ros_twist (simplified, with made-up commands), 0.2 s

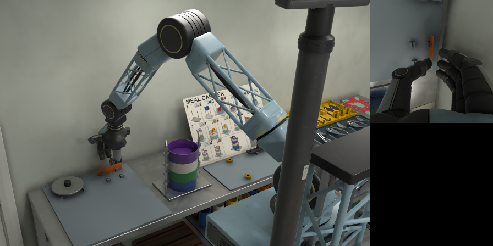R 835 208 88, 31 -2 -95, 95 -4 31, 12, tips 0 -10 175, 30 25 178, 0 25 178, -30 24 178. Base. Camera -506 774 972, 74 -51 -45, -56 -83 2

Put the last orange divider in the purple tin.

twist: {linear: {x: 0.014, y: 0.015, z: -0.049}, angular: {x: 0.01, y: -0.01, z: 0.06}}
gripper: {position: 0.012}
thumb: {thumb_x: 0.000, thumb_y: 0.000, thumb_z: 0.000}
index: {index_x: 0.000, index_y: 0.000, index_z: 0.000}
middle: {middle_x: 0.000, middle_y: 0.000, middle_z: 0.000}
ring: {ring_x: 0.000, ring_y: 0.000, ring_z: 0.000}
cmd_vel: {linear: {x: 0.000, y: 0.000}, angular: {z: 0.00}}
